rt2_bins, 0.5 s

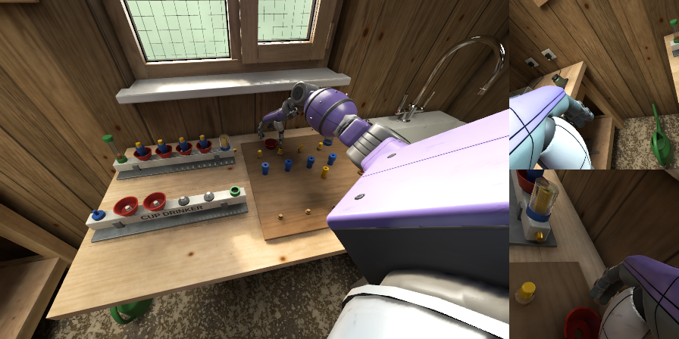R 548 -534 52, -1 0 -100, 98 20 -1, 70, tips 15 5 125, 24 89 125, 7 89 125, -10 40 66. L 400 361 341, 0 0 -100, -100 0 0, 96, tips 15 12 123, 21 -106 124, 4 -106 125, -13 -107 122. Base. Head -44 44. Camera 147 -57 475, 52 -50 -70, -69 -72 0

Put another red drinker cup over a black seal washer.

0 129 128 116 128 128 128 125 128 136 128 128 118 128 128 119 128 128 128 128 128 128 128 128 128 128 0 128 128 128 128 128 128 128 128 128 128 128 128 128 128 128 128 128
